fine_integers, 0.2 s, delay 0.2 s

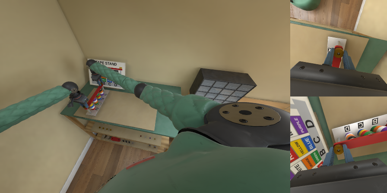R 981 -13 958, 0 0 -100, -76 65 0, 28. L 766 165 958, 0 0 -100, 69 73 0, 28. Base. Camera 136 -35 1619, 56 -32 -77, -50 -87 1
98133,-1259,95769,13031,-28534,18,2789,76574,16523,95757,11576,29188,55,2787,0,0,0

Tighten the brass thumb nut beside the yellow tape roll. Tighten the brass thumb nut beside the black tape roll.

98234,-1257,95787,12919,-28648,-50,3788,76504,16510,95795,11580,29196,40,4287,2,4,3
